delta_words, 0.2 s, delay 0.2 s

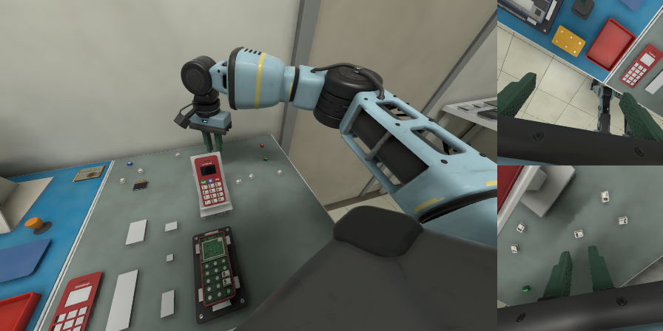R -106 317 417, 0 100 0, -94 1 33, 23. L -453 186 -71, 0 100 0, 82 0 57, 110. Base. Head -35 43. Camera 400, 0 68 73, 100 0 0

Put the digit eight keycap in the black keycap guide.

R right 1 down 49 near 7 tipaway 0 L right 0 B500500500
